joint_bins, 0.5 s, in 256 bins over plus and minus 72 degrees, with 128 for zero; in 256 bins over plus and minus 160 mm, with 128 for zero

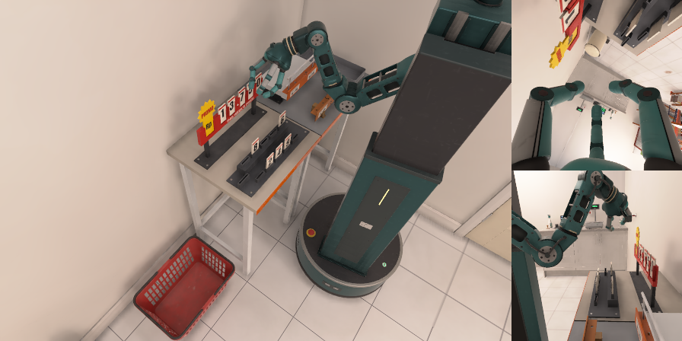R joints -99 38 114 16 -91 -129, -134 504 319, -73 20 -65, -24 -97 -3, 44, tips 0 -31 152, 26 15 152, -26 15 153. Torso joints 671. Base. Camera -944 158 1086, 54 23 -81, 43 -90 3

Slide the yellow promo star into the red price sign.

129 127 131 129 127 128 77 128 128 128 128 128 128 128 128 128 128 128 128 128
